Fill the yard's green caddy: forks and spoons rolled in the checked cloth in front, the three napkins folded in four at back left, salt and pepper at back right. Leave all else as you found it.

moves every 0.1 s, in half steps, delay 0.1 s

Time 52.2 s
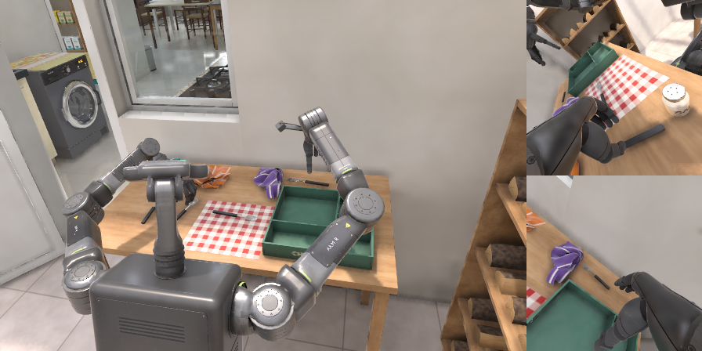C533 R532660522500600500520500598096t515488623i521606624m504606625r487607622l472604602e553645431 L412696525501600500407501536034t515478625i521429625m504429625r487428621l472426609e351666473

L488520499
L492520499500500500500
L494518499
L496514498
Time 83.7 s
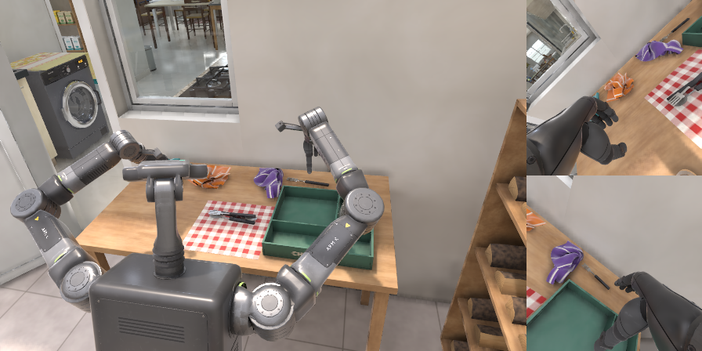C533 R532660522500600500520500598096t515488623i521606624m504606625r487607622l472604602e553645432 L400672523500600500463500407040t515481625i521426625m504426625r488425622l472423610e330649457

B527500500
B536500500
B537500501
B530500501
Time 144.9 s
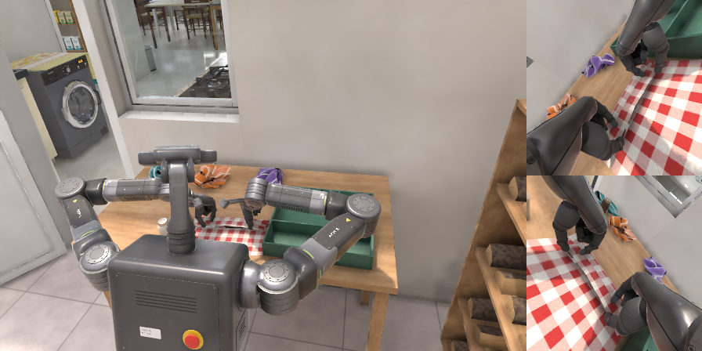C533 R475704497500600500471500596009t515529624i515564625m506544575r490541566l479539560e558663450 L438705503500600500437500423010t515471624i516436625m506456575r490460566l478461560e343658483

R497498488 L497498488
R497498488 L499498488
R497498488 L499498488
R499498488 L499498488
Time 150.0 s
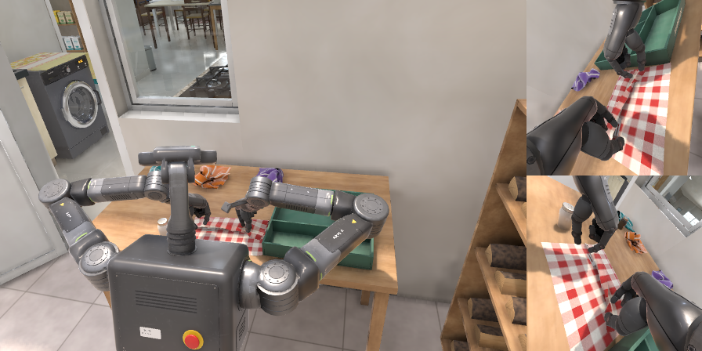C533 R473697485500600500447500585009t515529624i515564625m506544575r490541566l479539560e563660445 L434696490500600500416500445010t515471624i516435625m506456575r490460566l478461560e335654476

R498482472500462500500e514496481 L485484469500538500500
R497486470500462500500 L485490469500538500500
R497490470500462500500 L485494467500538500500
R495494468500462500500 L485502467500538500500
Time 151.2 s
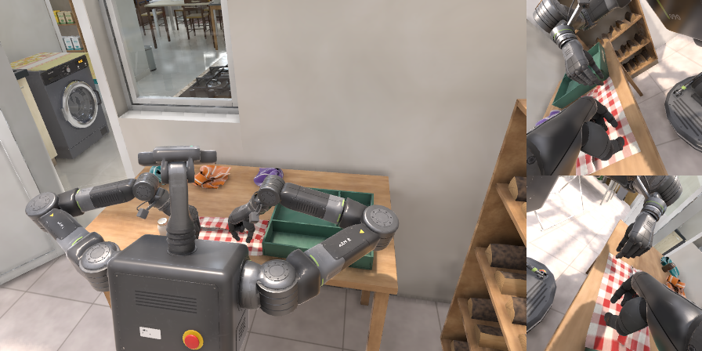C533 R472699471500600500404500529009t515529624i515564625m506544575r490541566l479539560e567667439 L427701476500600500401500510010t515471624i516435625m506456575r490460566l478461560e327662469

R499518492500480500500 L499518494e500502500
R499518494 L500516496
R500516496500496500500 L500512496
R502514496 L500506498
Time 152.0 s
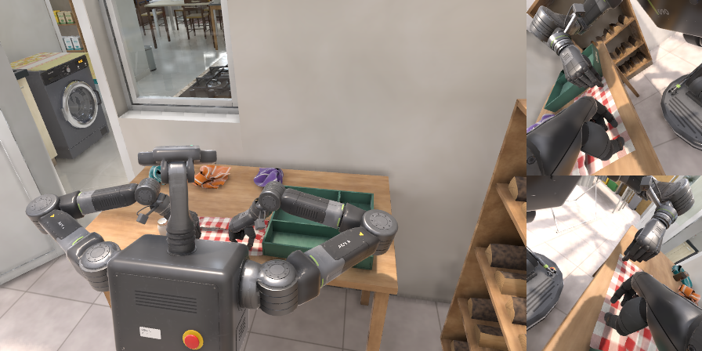C533 R472705470500600500402500520009t515529624i515564625m506544575r490541566l479539560e567670439 L427705476500600500401500513010t515471624i516435625m506456575r490460566l478461560e327663469

hold
R502502498500498500500t500498500i500503500 L500502498t499502500i499498500
R502506498 L500506498
R502512496500496500500i500502500 L500510498t500502500
R502512496500496500500 L500512498
R502514496500496500500 L500512498
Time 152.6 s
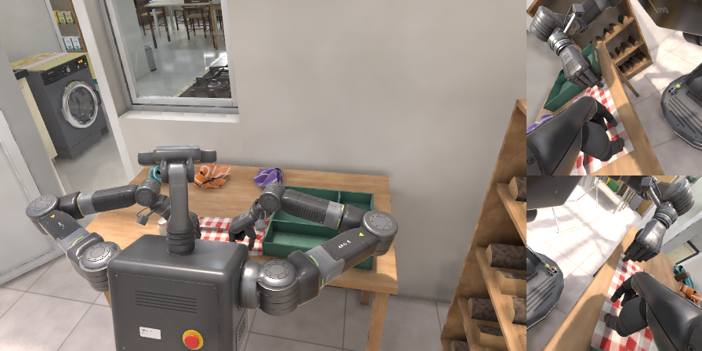C533 R472706470500600500402500519012t515528624i515566625m506544575r490541566l479539560e567671439 L427706476500600500401500513012t515473624i515434625m506456575r490460566l478461560e327664469

R502512498500496500500 L500512498
R502512498500496500500 L502512498
R500508498500496500500 L502510498
R500504498
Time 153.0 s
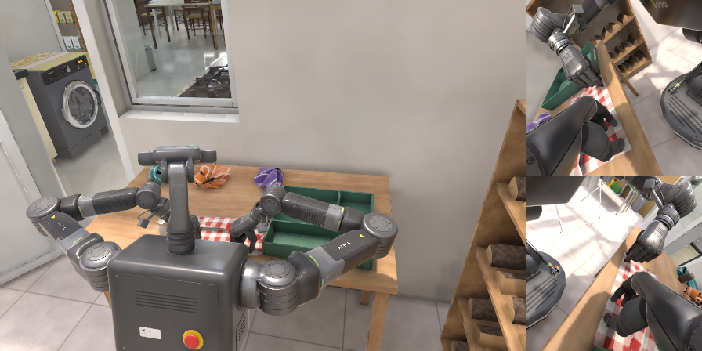C533 R472709469500600500401500516012t515528624i515566625m506544575r490541566l479539560e567673439 L427709476500600500401500513013t515473624i515434625m507456575r490460566l478461560e327665469

R500502498 Lt500499500
Lt501495499i501504499m500500499r500500499l500500499
Lt501490498i502508498m500500497r500500497l501500497
L500502498t501488497i502511497
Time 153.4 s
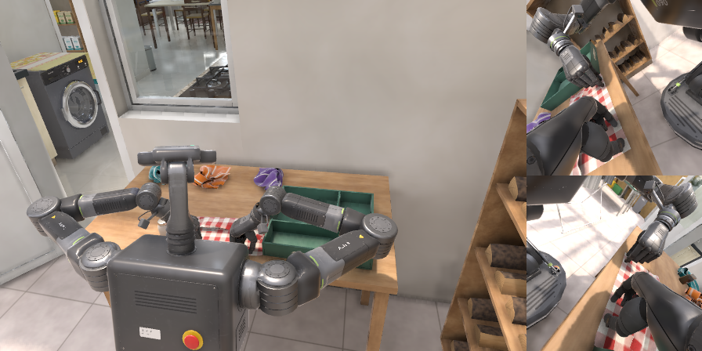C533 R472709469500600500401500515012t515527624i515566625m506544575r490541566l479539560e567673439 L427709476500600500401500513008t515470623i516437624m507456574r490460565l478461559e327665469

Rt500505500i500496500 Lt501484495i502514495m500500497r500500497l501499497
Lt502479492i503520492m500500497r500500497l501500497
Ri500495500 Lt502482493m500500497r500500497l501500498
R502502498t500504500i500494500 Lt502482493i503516493m500500497r500500497l500500498
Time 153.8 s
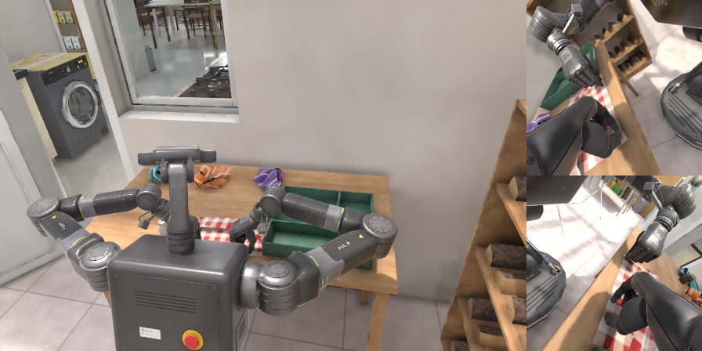C533 R472709469500600500401500515007t515532624i515564626m506544575r490541566l479539560e567673439 L427710476500600500401500513000t516460621i517446622m507456570r490460561l479461555e327665469

Rt500504500 Lt502481492i503518492m500500497r500500497l500500498
Rt500504500i501493499 Lt502480491i503519491m500500497l500500498
Rt500504500i501492499 Li502520491m500500497r500499498l500499498
Rt500504500i501492499 Lt501479490i501520490m500500497
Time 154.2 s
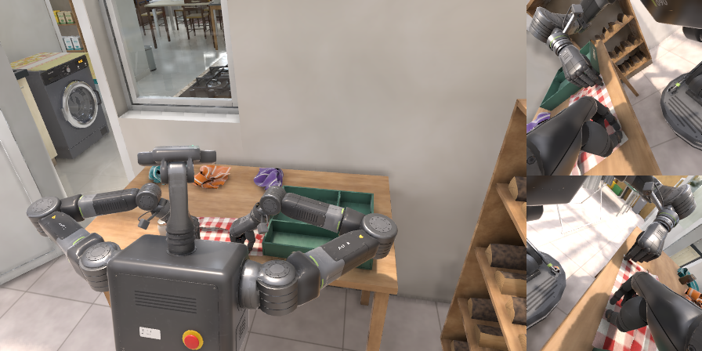C533 R472709469499600500401499515002t515535624i515561626m506544575r490541566l479539560e567673439 L427710476500600500401500513000t517460622i519446623m507456566r491460558l479461553e327665469

Rt500504500 Li502521490r499499499l500499499
Rt500504500i501491499 Lt502478490m500499498r499499499l500499499
Rt500504500i501491498
Rt500504500i502490498 Lt502477490i503521490r500499499l500499499
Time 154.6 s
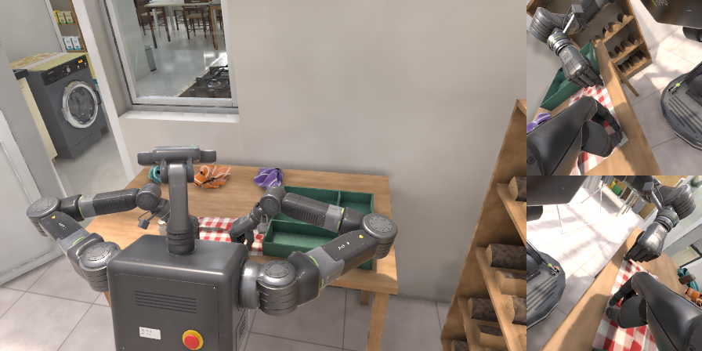C533 R472709469499600500401499515000t515540624i516558627m506544575r490541566l479539560e567673439 L427710476500600500401500513000t517460622i518446623m507456563r490459557l478459552e327665469

Rt500505500i501494498 Lr500499499
Rt500505500 Li503522489
Lt503476489r500499499
Rt500505498i501492498m500500499
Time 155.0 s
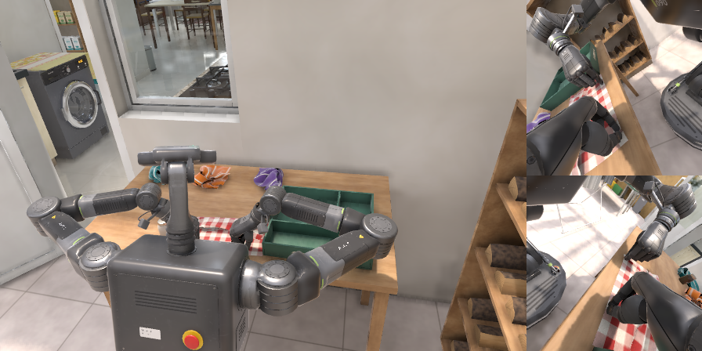C533 R472709469500600500401500515000t515543625i516553626m506544575r490541566l479539560e567673439 L427710476500600500401500513000t516460623i518447623m507455563r490458556l478458551e327665469

Rt502516493i504481493m500500497r500500498l500500498
Rt503527487i505471486r500500497 Li503523489
Rt504530484i507468483m500500497l501500497
Rt504530485m500500497r500500497l501501497 Lt502475489
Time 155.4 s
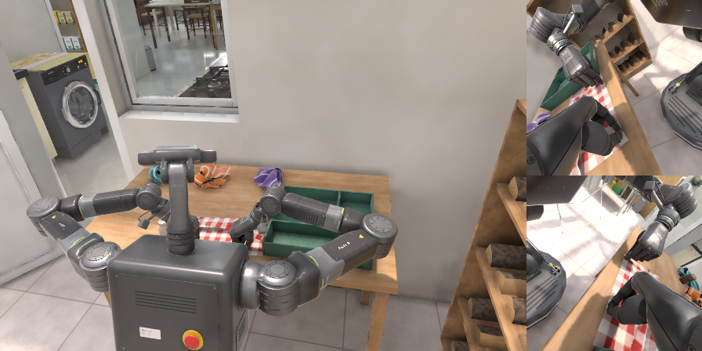C533 R472709469500600499401500515000t514543625i517551626m506544572r490541564l479539558e567673439 L427710476500600500401500513000t516460623i518447624m507455563r490457556l478458551e327665469

Rm500500497r500500497 Li504523488
Rm500500497l500500498 Lt502474488
Rm500500497r500500497l500500498
Rm500500497l500500498 Lt503474488i505524488
Rm500500497r500501497l500501498
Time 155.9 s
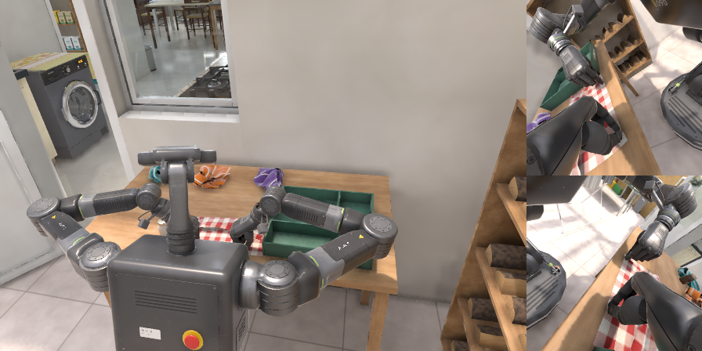C533 R472709469500600499401500515000t513544624i517551626m506544568r491540560l479540554e567673439 L427710476500600500401500513000t516460623i517447624m507455563r490457556l478458551e327665469

Rm500500497l500501498
R502496500 L500496500t503473487i505524487
R502492502m500501498r499501499l500501498 L500492502
R502484504r499501499 L498486504
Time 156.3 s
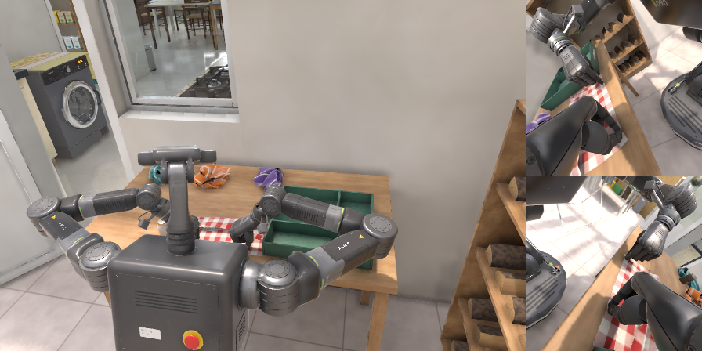C533 R472709469500600499401500515000t513544624i517551626m506544564r491541557l479541552e567673439 L427709476500600500401500513000t516461623i517447624m507455563r490457556l478458551e327665469

R502480504 L498480504
R504476504r500501499 L499476506
R504476504r500501499 L501474506
R504474506t504518493i503481492r500501500l500500501 L501476506
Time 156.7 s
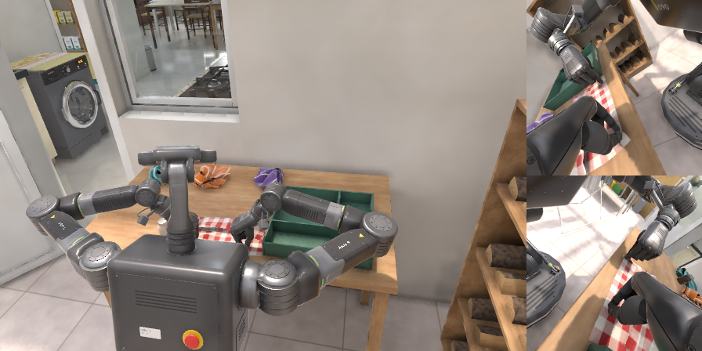C533 R473706471500600500401500515000t513544624i517551626m506545563r490542556l478542551e567671439 L426706477500600500401500513000t516461623i517447624m507455563r490457556l478458551e327664469

R504476506m500500502r500500501l500499502 L501476506
R504480504t504516493i503483493m500500501l500500501 L499480506
R502486502t502506498i500494498m500501498r500501498l500501498 L500484504
R502490502t501503498i500497499m500500499r500500499l501500500 L500490500
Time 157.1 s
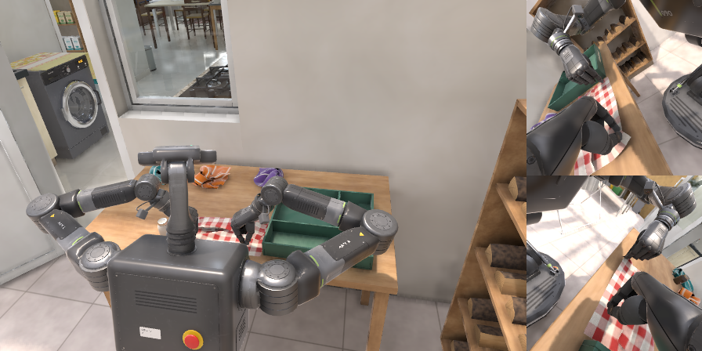C533 R474702472500600500401500515000t513542624i517551625m506545564r490543557l478541552e567669440 L426702479500600500401500513000t516461623i517447624m507455563r490457556l478458551e328663469

Rt501502498i501498499m500499503r500499502l501499502
Rt501503498i501497499m500498505r500498505l501498504
R500498498t501504498i501496498m500499504
Ri501496499m500500502
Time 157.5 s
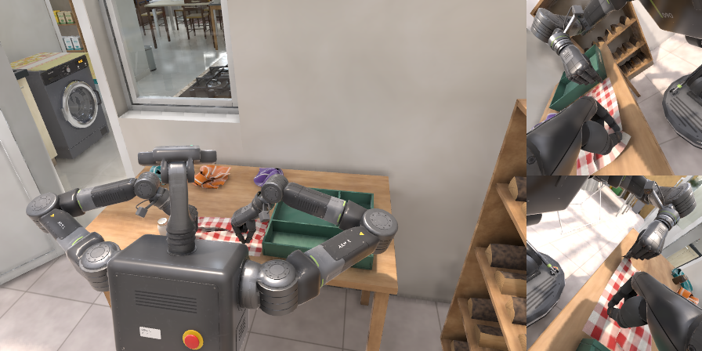C533 R474701472500600499401500515000t514541624i517552626m506544567r490541559l479540554e567669440 L426701479500600500401500513000t516461623i517447624m507455563r490457556l478458551e328662470

hold
hold
R498500498
hold
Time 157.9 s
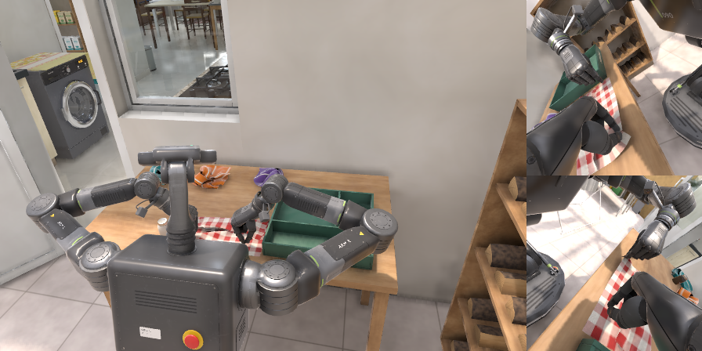C533 R474701472500600500401500515000t514541623i518552626m506544568r490541560l479540554e567669440 L426701479500600500401500513000t516461623i517447624m507455563r490457556l478458551e328662470

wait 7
Rt501503499
hold
Ri501497499
R500498496t500500499i500501500m500500501r500500501l500500501
R499500494t500490500i498511501m500500504r500499503l501499502 L500500498
R499504494t500482501i498516501m500500506r500499505l500499504 L502502498
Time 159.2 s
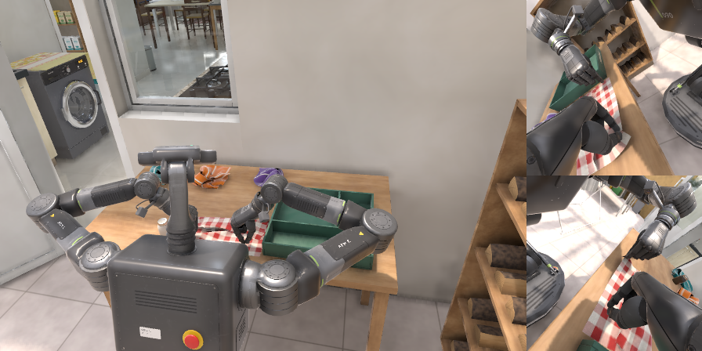C533 R473701472500600499401500515000t514541623i519552626m506544568r490541561l478540555e566669440 L426701479500600500401500513000t516461623i517447624m507455563r490457556l478458551e328662470

R499506492502500502500t501483501i498517500r500499505l500499504 L502504496
R499510492m500500503r500500502l500500502 L502506496
R499510492i499505499r500500501l500500501 L502506496
R498512494t500499500 L502506496
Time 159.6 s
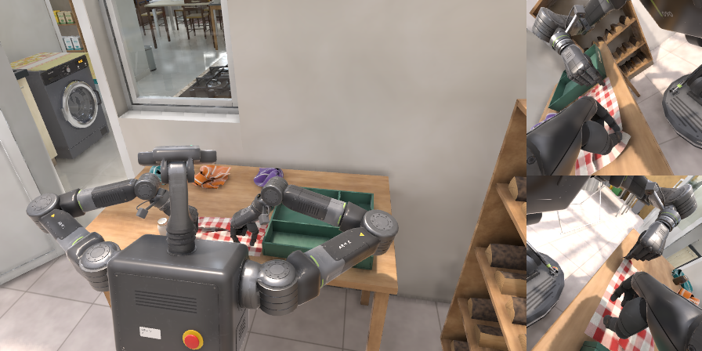C533 R473703471499600500401499515019t515523624i516570626m506544574r490540566l478539559e567671439 L427702478500600500401500513000t516461623i517447624m507455563r490457556l478458551e328663470

R498512494500502502500t500501500i499500500 L502506496
R500514496i499500500 L502508496
R500514496e503502494 L502508496
R500514496 L502506496
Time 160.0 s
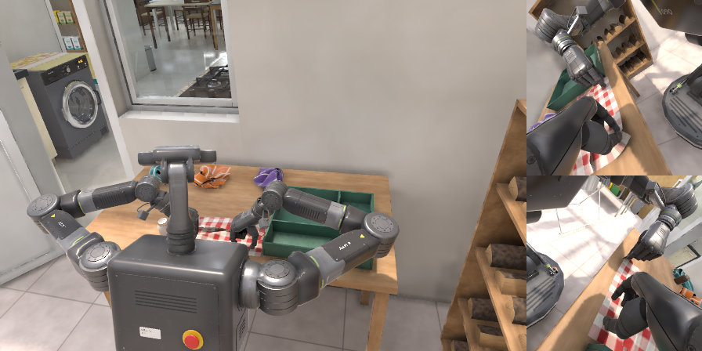C533 R473705470498600500401498516019t515523624i515571626m506544574r490540566l478539559e567672438 L427704478500600500401500513000t516461623i517447624m507455563r490457556l478458551e328664470

R500514496 L502504496
R500512496500502502500 L502504496
R500510498 L502506496
R502508498 L502504496
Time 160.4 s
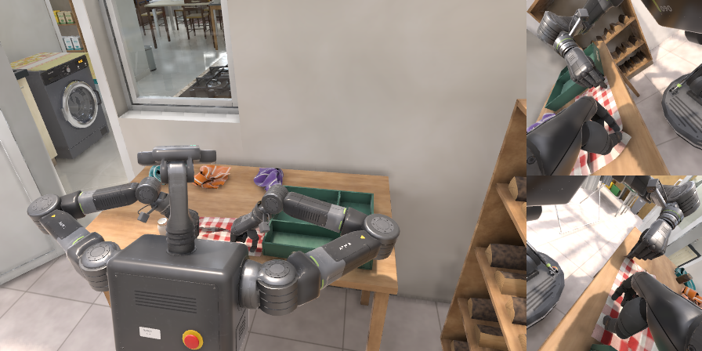C533 R473708470498600500401498516019t515524624i515571626m506544574r490540566l478539559e568673437 L427705477500600500401500513000t516461623i517447624m507455563r490457556l478458551e328664470

R502506498 L502502496
R500504498
L500500498
Ri500499500
